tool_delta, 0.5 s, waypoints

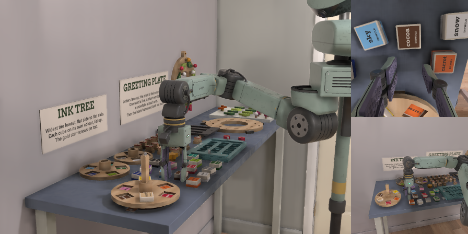R -3 418 1244, 0 100 0, 92 0 -40, 42. Camera 450, 0 19 98, 100 0 0

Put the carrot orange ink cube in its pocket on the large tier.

R500501483
